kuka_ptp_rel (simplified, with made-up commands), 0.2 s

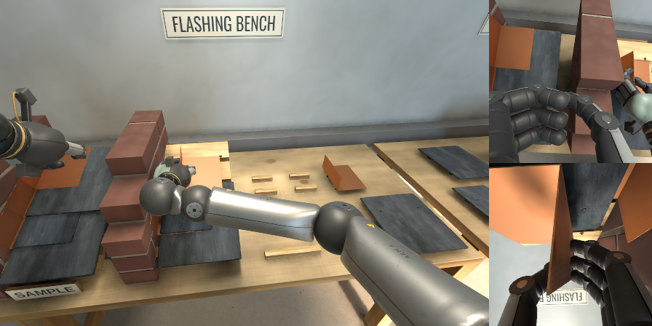R joints 66 7 -78 87 4 -84 -14, 724 78 247, 92 -7 -39, 7 100 -1, 0, tips 0 -8 144, 23 7 146, 0 6 146, -23 5 146. L joints 139 58 -118 121 -64 -11 -122, 616 272 390, 74 -6 -67, -6 -100 2, 0, tips 0 0 145, 23 -11 108, 0 -11 108, -23 -11 108. Torso joints 704. Base. Head -10 35. Camera 142 -14 667, 80 -15 -58, -18 -98 0

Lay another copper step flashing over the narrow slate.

R: PTP_REL {A1 1.26, A2 -3.54, A3 -2.08, A4 -6.82, A5 -0.31, A6 -0.26, A7 -0.03}
R: GRIP(0.6)
L: GRIP(0.4)
